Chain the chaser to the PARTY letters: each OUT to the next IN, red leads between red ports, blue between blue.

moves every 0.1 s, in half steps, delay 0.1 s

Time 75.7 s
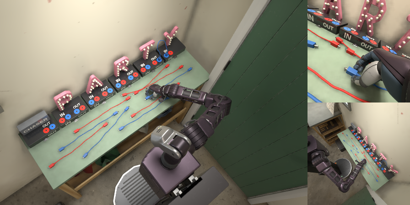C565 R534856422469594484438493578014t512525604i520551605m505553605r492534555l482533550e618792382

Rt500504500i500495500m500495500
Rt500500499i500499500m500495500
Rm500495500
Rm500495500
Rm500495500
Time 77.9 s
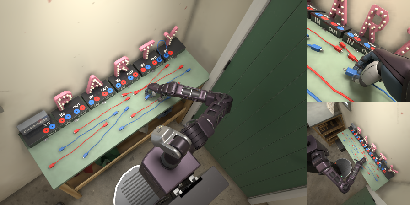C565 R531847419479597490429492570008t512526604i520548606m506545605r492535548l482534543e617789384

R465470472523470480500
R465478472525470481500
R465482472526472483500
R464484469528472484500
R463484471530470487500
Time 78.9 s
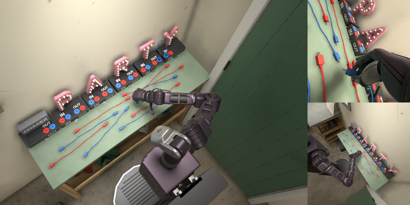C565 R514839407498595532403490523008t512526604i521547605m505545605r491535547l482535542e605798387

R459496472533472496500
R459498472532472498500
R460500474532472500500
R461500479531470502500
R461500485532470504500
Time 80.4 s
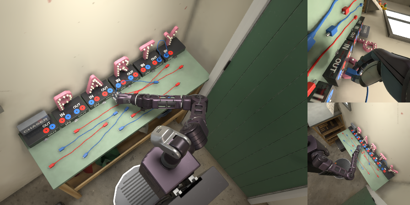C565 R484837417446542573417486446008t512526604i521547605m505545605r491535547l482535542e591806388

R458512550513484511500
R470508532508490507500
hold
R496500501
hold
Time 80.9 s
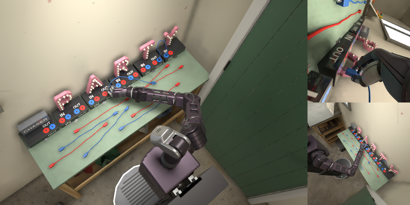C565 R478839424438534571422486438008t512526604i521547605m505545605r491536547l482535542e584807390

hold
hold
hold
hold
hold
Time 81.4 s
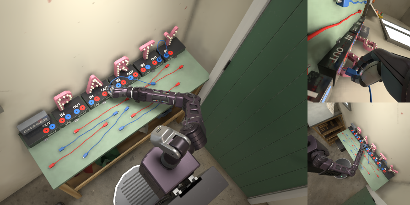C565 R478839424438534571422486439008t512526604i521547605m505545605r491536547l482535542e584807390

R499502496505500497500
R497506495510500495500
R497508495
R499510496
R499512497
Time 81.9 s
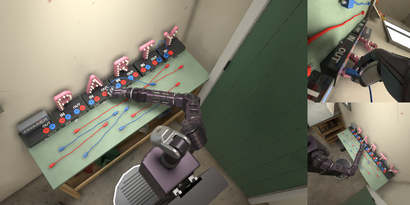C565 R478840424439532572422490438008t512526604i521547605m505545605r491536547l482535542e583808389

R499514497
R498516499500506500500
R500520500501514498500t502516495i498492497m500493496
R500526500501518498500t503518494i497491497m500492496
R502528501499518497500t503520493i497490496m499491495
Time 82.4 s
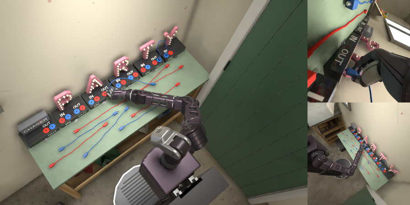C565 R477842423443531576418490443007t511526604i520547605m506545605r491536547l482535542e582812385

R503528503497514497500
hold
hold
hold
R500508500501500498500t504517494i499492497m501492497l500500501
R501500498500500500500t503509498i500499499m501499499r500498502
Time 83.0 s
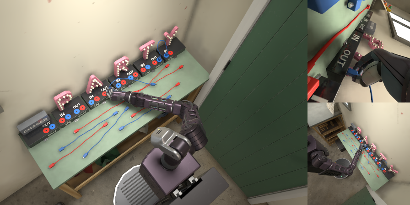C565 R478843423447531579415490448007t510527604i520547605m504545605r491536547l482535543e581815382

R499500497500500500500t502499500i500506500m501508500r500499504l501499504
R502498494t502496500i500508500m501511500r500499505l501498504
R516492478499504497500t502495500i500508500m501511500r500499504
R535482465495510496500i500505500m500505500r500500502
R551478460487520494500t500499500i500501500r500500502l500500501
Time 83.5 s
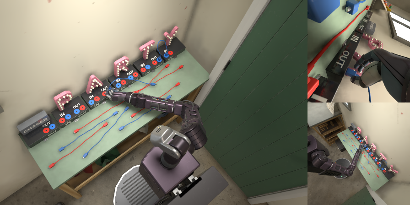C565 R481842420450533580414490450022t513522604i520557605m506557605r491534553l482533547e586815381

R560478465482530490500l500500501
R556484476480534491500r500500502l500500501
R552486488480536491500l500500501e527498490
R548490495477536493500l500500501
R547490499477536494500r500500501l500500501
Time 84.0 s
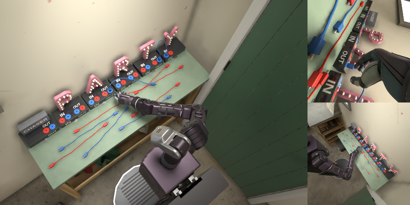C565 R495838415475549583403490477022t513522604i520556605m505557605r491534555l482533549e594815378

R544492502476536496500l500500501
R541494503478536497500
R540494505477536499500l501500501
R540494507477538499500
R539494511477536501500
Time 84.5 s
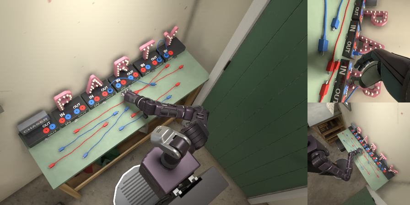C565 R507837416500566575401490509022t513522604i520556605m505557605r491534556l482533550e596816376

R538494512476536503500
R537494514477536505500
R537496516477538505500
R535498520479536508500
R535498522478536510500
